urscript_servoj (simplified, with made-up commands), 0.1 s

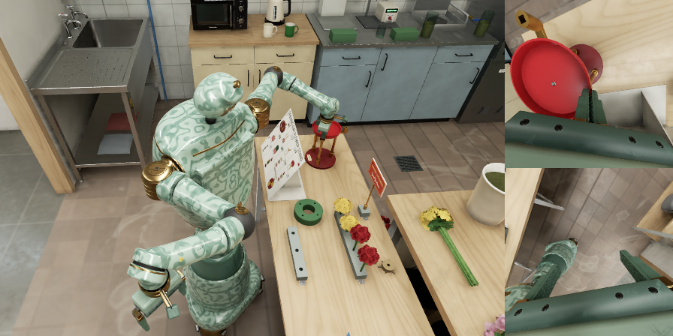R joints 95 -9 67 108 23 145 22, 332 -484 1242, 0 0 -100, 0 -100 0, 110. L joints 92 120 -106 107 100 -89 33, 158 651 1024, -7 19 -98, 27 -94 -20, 3. Torso joints 440. Base. Camera 736 -646 2118, -45 56 -70, 77 64 2
right: servoj([1.6522, -0.1642, 1.1724, 1.8777, 0.4034, 2.5314, 0.3837])
right: rq_move(0)
left: servoj([1.5979, 2.0892, -1.8577, 1.8694, 1.7403, -1.5508, 0.5817])
left: rq_move(247)
set_torso([0.440])
set_base([0.000, 0.000, 0.0000])

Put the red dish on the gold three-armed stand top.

right: servoj([1.6532, -0.1637, 1.1724, 1.8777, 0.4031, 2.5310, 0.3832])
left: servoj([1.6220, 2.0831, -1.8995, 1.8608, 1.7128, -1.5291, 0.5797])
left: rq_move(255)
set_base([0.000, 0.000, -0.0001])
